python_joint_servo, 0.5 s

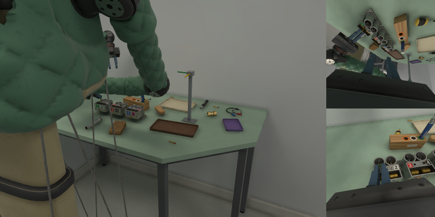R joints 44 -2 -93 86 -7 -98 91, 635 281 105, 78 -17 -61, -10 -98 14, 6. L joints 53 41 -58 81 101 -102 77, 774 252 260, -50 -42 -75, 64 -76 0, 30. Torso joints 930. Base. Camera -571 -628 658, 85 35 -40, 37 -93 -1
right.servo_j([0.774, -0.038, -1.623, 1.502, -0.129, -1.715, 1.583])
right.gripper.move(0.006)
left.servo_j([0.921, 0.707, -1.004, 1.406, 1.767, -1.787, 1.338])
left.gripper.move(0.030)
torso.move(0.930)
base.move(0.000, 0.000, 0.000)

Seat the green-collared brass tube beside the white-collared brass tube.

right.servo_j([0.756, 0.006, -1.605, 1.553, -0.152, -1.635, 1.677])
right.gripper.move(0.004)
